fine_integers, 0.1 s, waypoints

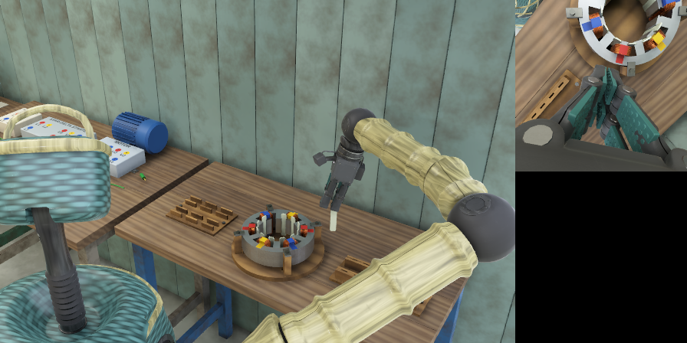R 727 -345 195, -2 25 -97, 100 8 0, 1. Camera -533 -434 1007, 85 19 -50, 21 -98 -1
72735,-34459,19504,-20010,-21580,-2515,139

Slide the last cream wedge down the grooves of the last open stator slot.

76291,-25094,19418,-17711,-23269,-2246,1
